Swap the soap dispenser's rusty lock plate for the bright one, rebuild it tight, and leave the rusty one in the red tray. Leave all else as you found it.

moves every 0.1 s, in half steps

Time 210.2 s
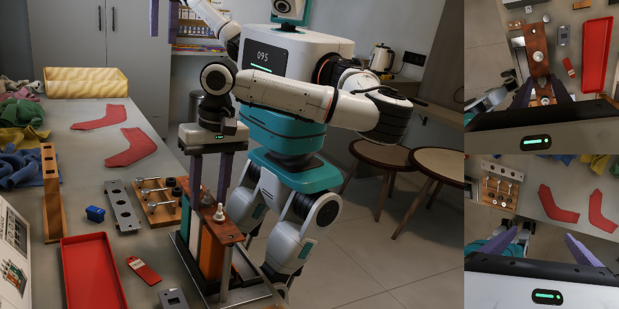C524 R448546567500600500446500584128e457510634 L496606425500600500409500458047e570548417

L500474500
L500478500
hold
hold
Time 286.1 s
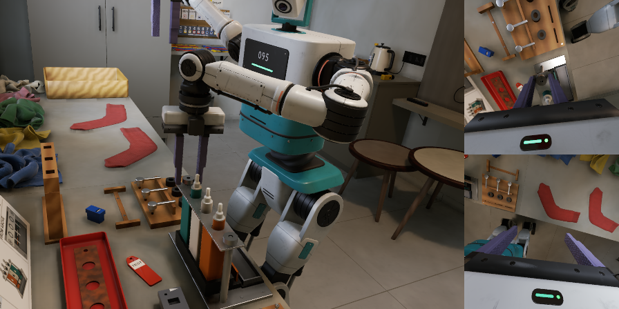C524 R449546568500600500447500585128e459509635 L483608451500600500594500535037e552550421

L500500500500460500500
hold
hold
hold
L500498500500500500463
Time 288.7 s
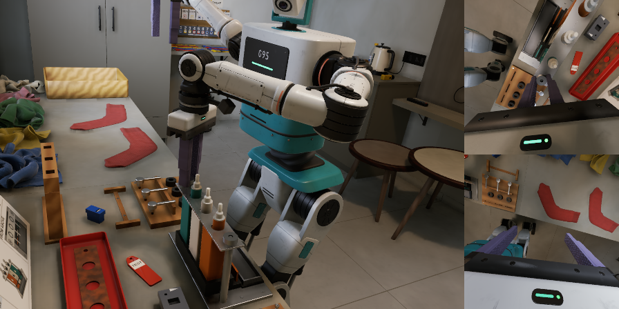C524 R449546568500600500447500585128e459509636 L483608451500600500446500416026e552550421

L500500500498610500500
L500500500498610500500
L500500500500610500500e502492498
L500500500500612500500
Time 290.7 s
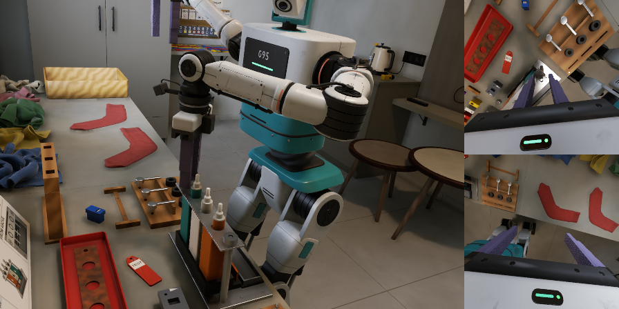C524 R449546568500600500447500585128e459509636 L484608451500600500526500597037e552549421

L500500500500492500500
L500500500502452500500
L500500500502412500500
L500500500500394500500
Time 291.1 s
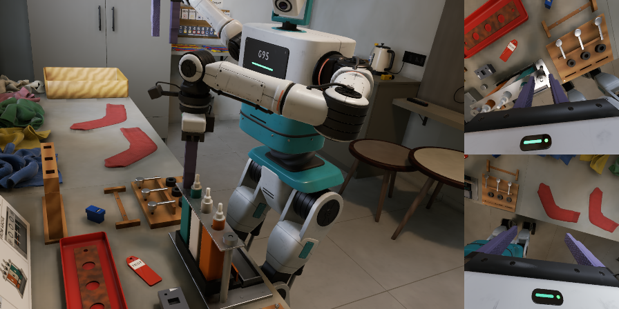C524 R449546568500600500447500585128e459509636 L484608451500600500481500598037e552550421

L500500500500390500500
L500500500502390500500
L500500500502390500500
L500502500500390500500e502494498
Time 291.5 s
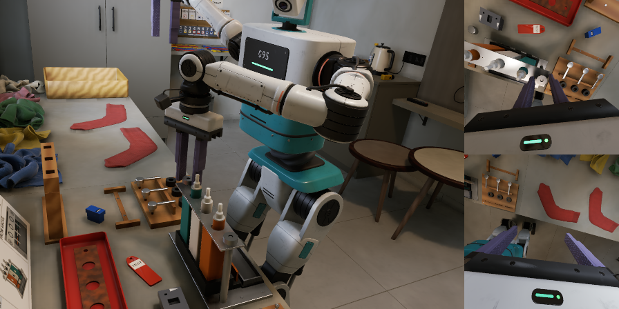C524 R449546568500600500447500585128e459509636 L484608451500600500414500551037e552550421

L500502500500390500500
L500498500502390500500
L500498500502390500500
L500500500502390500500
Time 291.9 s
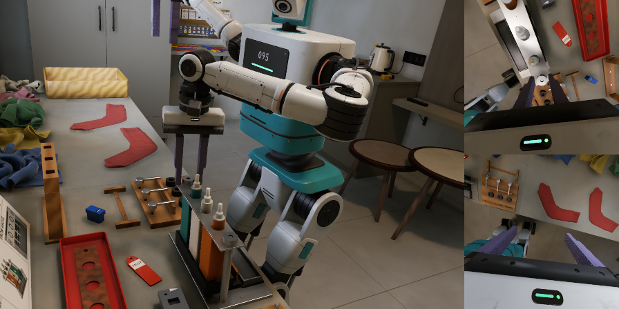C524 R449545568500600500447500585128e459509635 L484608451500600500405500469037e552550421

L500500500502390500500
L500500500500390500500
L500500500500390500500
L500500500502390500500
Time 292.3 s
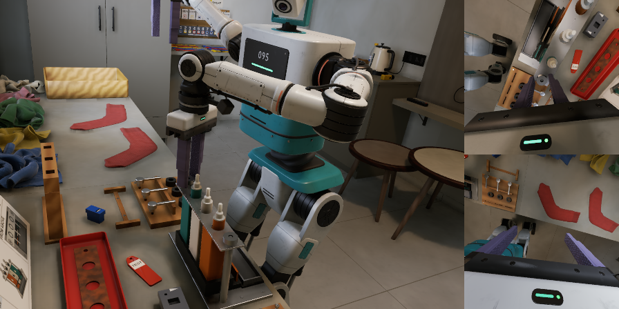C524 R449546568500600500447500585128e459509635 L484608451500600500460500408037e552550421

L500500500502390500500e504498499
L500500500500390500500
L500502500500390500500
L500502500500390500500
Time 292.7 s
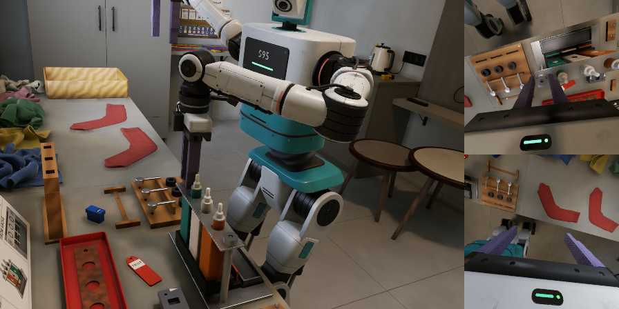C524 R449546568500600500447500585128e459509636 L484608451500600500533500405037e552550421

L500500500500390500500
L500500500502390500500e500496500
L500500500502390500500
L500500500500390500500
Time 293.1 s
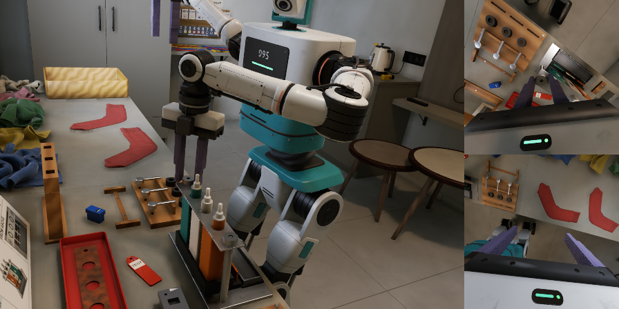C524 R449546568500600500447500585128e459509636 L484608451500600500596500472037e552550421

L500500500500390500500
L500500500502390500500
L500500500502398500500
L500500500500436500500
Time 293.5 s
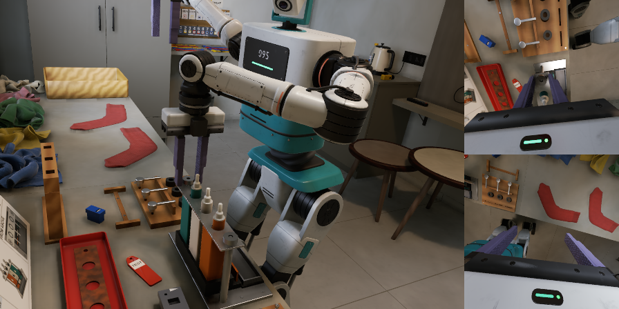C524 R449546568500600500447500585128e459509636 L483608451500600500588500547037e552551421

L500500500500478500500
hold
hold
L500500500500500500463
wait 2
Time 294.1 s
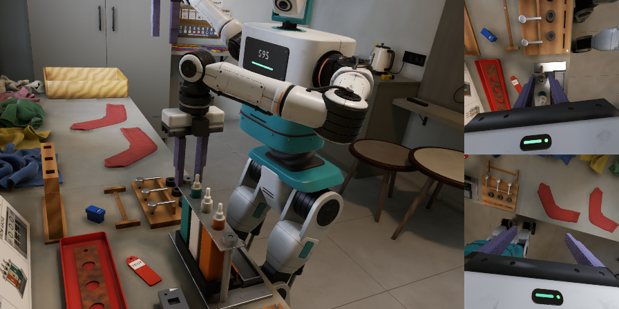C524 R449546568500600500447500585128e459509636 L484609451500600500586500551037e552551421

hold
hold
hold
L500498500500526500500e502492498
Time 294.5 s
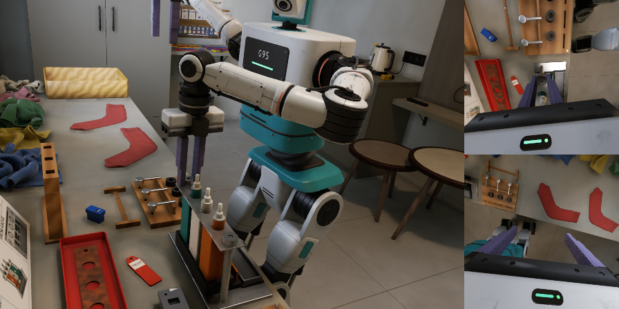C524 R449546568500600500447500585128e459509636 L483609451500600500586500550025e552551421

L500500500500572500500
L500500500498600500500
L500500500498608500500
L500500500498610500500
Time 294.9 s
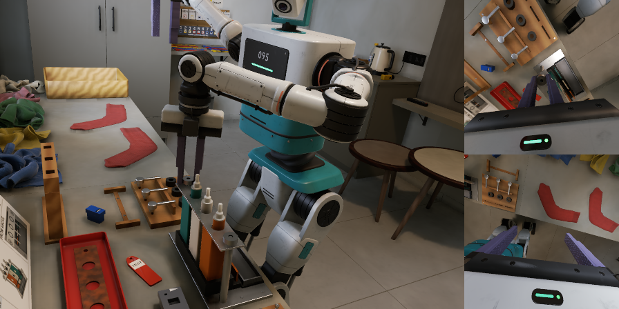C524 R449545568500600500447500585128e459509635 L483609451500600500600500496025e552550421

L502500500498610500500
L502500500498610500500
L502500500498610500500
L502500500498610500500e500492500
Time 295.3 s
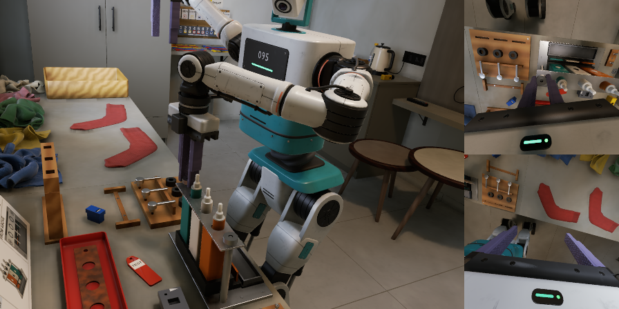C524 R449546568500600500447500585128e459509635 L483609451500600501564500423025e552551421

L502500500498610500500
L502500500498610500500
L502500500498610500500
L502500500498612500500
